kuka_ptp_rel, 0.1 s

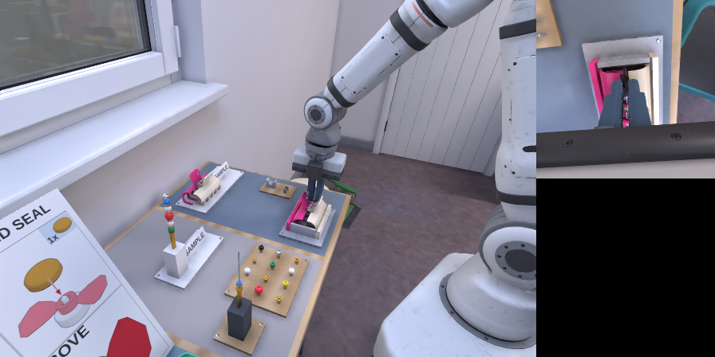R joints -8 14 128 -3 38 75, 451 48 63, 2 -3 -100, -90 -43 0, 5. Torso joints 352. Base. Camera 44 574 517, 63 -57 -53, -66 -75 3

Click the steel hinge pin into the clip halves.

PTP_REL {A1 -0.03, A2 0.02, A3 -0.02, A4 -0.51, A5 -0.15, A6 0.84}
GRIP(20.5)
